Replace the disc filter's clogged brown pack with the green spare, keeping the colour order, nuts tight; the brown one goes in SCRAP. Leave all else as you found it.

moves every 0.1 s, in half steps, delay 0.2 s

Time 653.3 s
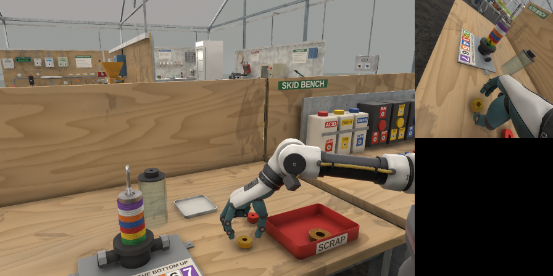C515 R521601405500600500400500509048t515515624i523579626m506579626r490540566l479539560e616548367

R499514499t500503500i500497499m500497499r501500500l500499500
Rt500505499i500497499m500497499r500500499l500500499
Rt500499500i500501500m500501500r500500501l501500500
Rt500505499i500498500m500498500r500500499l501500499
Rt499503501i500497501m500496501r500500501l500500501
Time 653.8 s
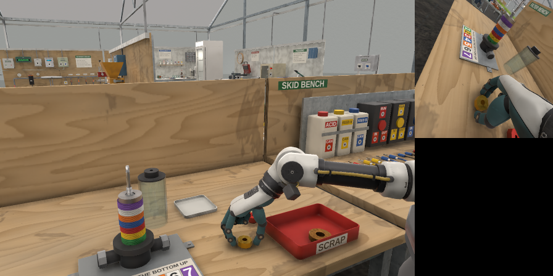C515 R521605405500600500400500509038t516521624i523574625m506574625r490540566l478539559e614550365

Rt499510501i500490501m500489501
Rt500509500i500489500m500489500
Rt501504499i500499499m500499499r500500499l500500499
Rt501511496i499499498m500498497r500500497l501500497
Rt502518495i499496498m500495497
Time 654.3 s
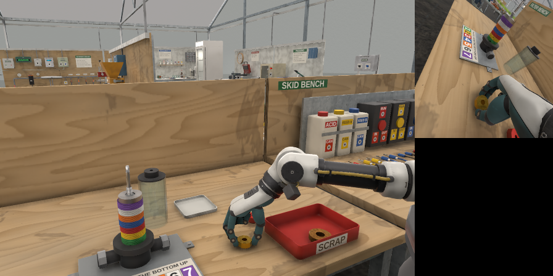C515 R521605405499600500400499509029t515524625i524568626m506568626r490540566l478539560e614550365

Rt501515496r500500497l501501497
Rt501515496i499491498m500491497r500500497
Rm500490497r500500497l500500498
Rr500500497l500500498
Rr500500497l500500498
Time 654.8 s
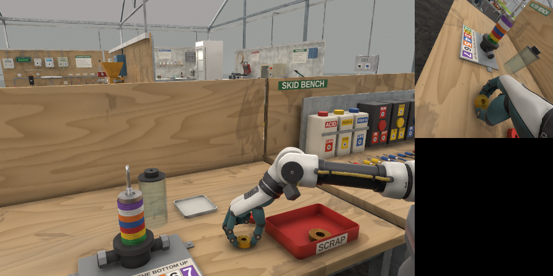C515 R521605405500600500400500509027t516527624i524570625m506570625r490540562l479540556e614550365

R499490499
R499478499m500491497r500501498l500501498
R494462497501498499500
R486444494
R470428493500494500500t500515496r499501498l500501498
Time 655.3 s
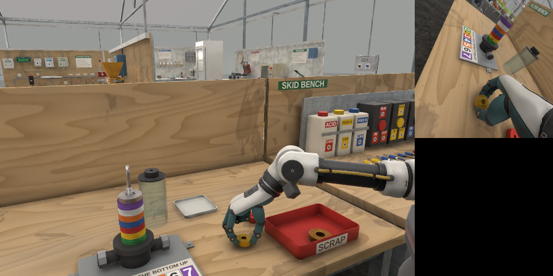C515 R521602405500600500400500509027t516527624i524569625m506569625r490540558l479541553e615548367

R451414490500488500500
R435406488500482500500
R427406485500478500500r500502499
R425410484500472500500
R424414483500466500500
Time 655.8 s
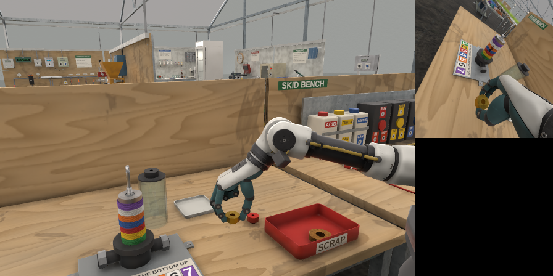C515 R510582403500600501400500498027t515527624i524569625m506569625r490541556l478542551e602548372

R422414484500462500500
R421416483500462500500
R419420484500462500500
R418422483500462500500
R415422483500464500500
